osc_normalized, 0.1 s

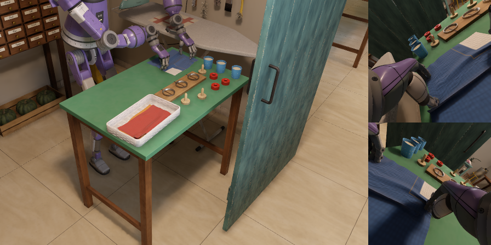R 305 233 814, 0 1 -100, 100 2 0, 0, tips 13 51 120, 22 50 124, 2 56 125, -13 49 122. L 309 443 815, 0 0 -100, -100 -2 0, 61, tips 16 -10 125, 21 -87 125, 4 -85 125, -13 -87 122. Base. Camera 1549 -1184 1853, -47 63 -61, 77 63 5

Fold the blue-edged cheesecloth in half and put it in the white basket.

[0.000, 0.000, 0.000, 0.000, 0.000, 0.000, 1.00, 0.000, 0.000, 0.000, 0.000, 0.000, 0.000, 0.000, 0.000, 0.000, 0.000, 0.000, 0.000, 0.000, 0.000, 0.000, 0.000, 0.000, 0.000, -0.58, 0.000, 0.000, 0.000, 0.000, 0.000, 0.000, 0.001, -0.008, -0.003, 0.000, 0.000, 0.000, 0.000, 0.000, 0.000]
